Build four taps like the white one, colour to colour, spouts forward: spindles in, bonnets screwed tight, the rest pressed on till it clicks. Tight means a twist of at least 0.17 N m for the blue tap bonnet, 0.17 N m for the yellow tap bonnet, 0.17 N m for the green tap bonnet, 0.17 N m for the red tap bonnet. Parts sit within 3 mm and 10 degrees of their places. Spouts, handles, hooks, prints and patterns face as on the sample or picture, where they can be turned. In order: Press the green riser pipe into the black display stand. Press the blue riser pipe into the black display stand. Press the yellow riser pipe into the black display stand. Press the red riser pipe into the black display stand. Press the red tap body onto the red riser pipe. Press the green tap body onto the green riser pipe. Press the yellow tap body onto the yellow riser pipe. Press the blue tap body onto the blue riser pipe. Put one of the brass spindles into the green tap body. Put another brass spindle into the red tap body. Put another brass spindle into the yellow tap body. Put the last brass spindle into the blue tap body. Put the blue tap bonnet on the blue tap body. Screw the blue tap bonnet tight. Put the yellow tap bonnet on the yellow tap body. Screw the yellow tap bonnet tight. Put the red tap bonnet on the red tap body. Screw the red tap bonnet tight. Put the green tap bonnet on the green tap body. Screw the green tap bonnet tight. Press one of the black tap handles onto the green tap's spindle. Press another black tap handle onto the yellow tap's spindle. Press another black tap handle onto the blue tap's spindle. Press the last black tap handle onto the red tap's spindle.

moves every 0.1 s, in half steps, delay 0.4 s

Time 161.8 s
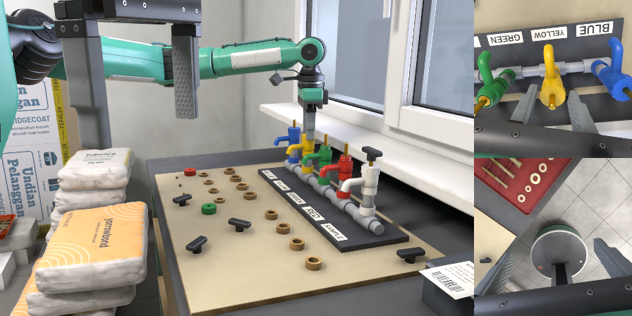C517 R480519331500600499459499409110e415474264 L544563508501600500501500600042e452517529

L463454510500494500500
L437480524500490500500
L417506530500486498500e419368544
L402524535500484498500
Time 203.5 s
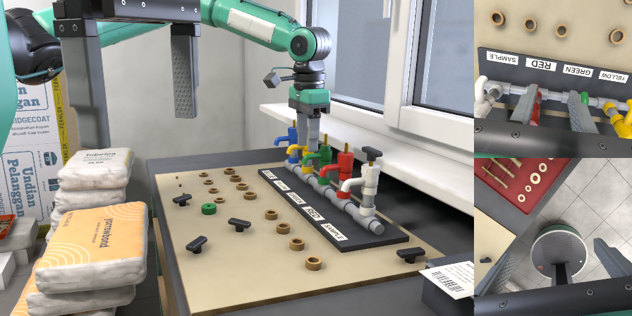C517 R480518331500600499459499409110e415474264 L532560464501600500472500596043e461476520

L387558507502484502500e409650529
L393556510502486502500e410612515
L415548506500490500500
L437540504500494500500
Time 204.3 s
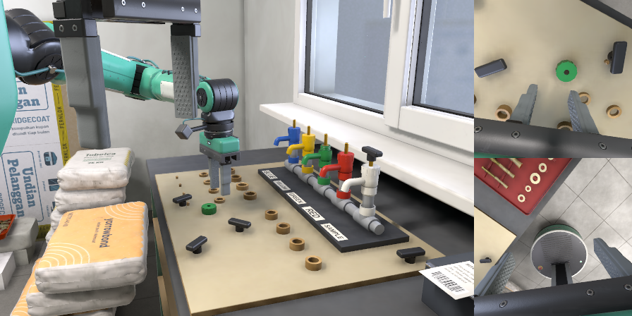C517 R480518331500600499459499409110e415474264 L485585468501600499449501586043e424528539

hold
hold
L498516502502498500500
L497532506
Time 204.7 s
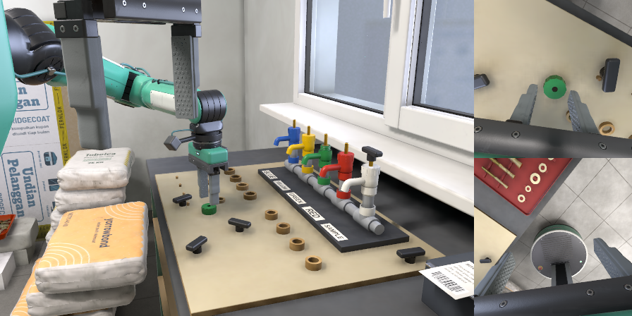C517 R480519331500600499459499409110e415474264 L480590468500600500449501586043e419532539

L496530504
L496518502
L498508500
L498502500500500500460
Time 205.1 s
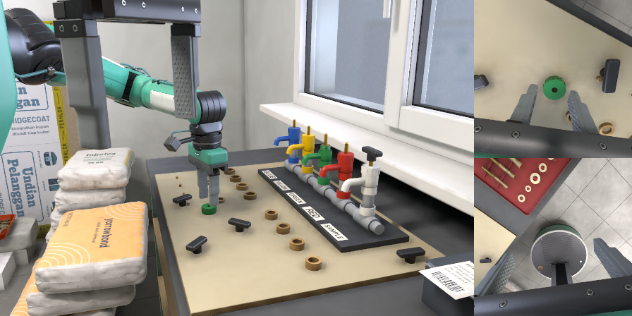C517 R480519331500600499459499409110e415474264 L480591468500600500448500585043e420531539

L498498500500500500460
L496498498500500500467
L496498498
hold
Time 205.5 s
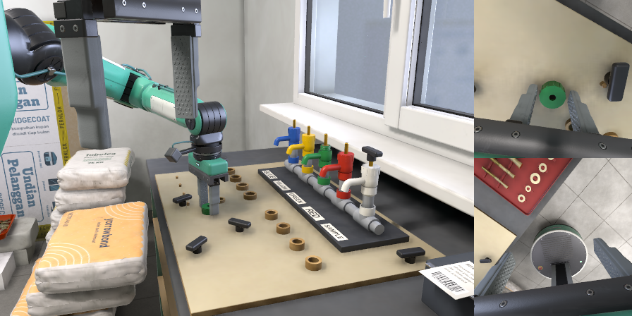C517 R480519331500600499459499409110e415474264 L479596469500600500448500585043e419532539

L498496500
L498490500500498500500
L498466500500486500500
L504438500500468498500
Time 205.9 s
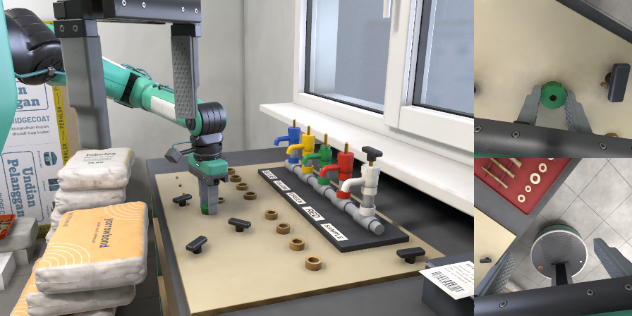C517 R480519331500600499459499409110e415474264 L479596469500600500448500585032e420532539

L522412504502436498500
L541396508502406500500
L565402512500392500500
L581420518500388500500e567450494
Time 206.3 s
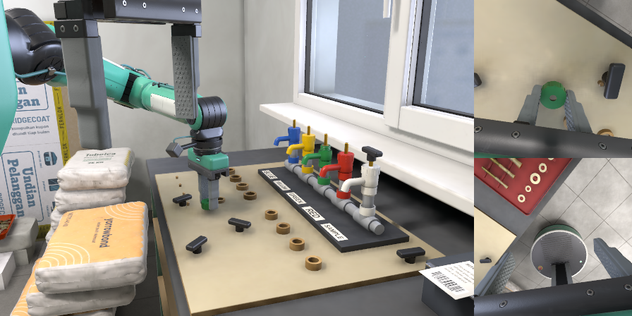C517 R480519331500600499459499409110e415474264 L480591469500600500441500581032e419532539

L588438521502386500500e569428497
L592448521502386498500e565408496
L594456521500386496500e561388492
L594460523500386496500e560360484
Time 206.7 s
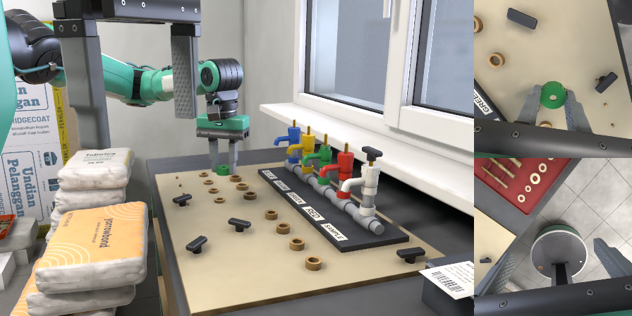C517 R480519331500600499459499409110e415474264 L491571471500600500403500523032e426531538

L598458526500386498500e561336468
L602456526500386498500e563350452
L604460524502390496500
L602464522500398496500
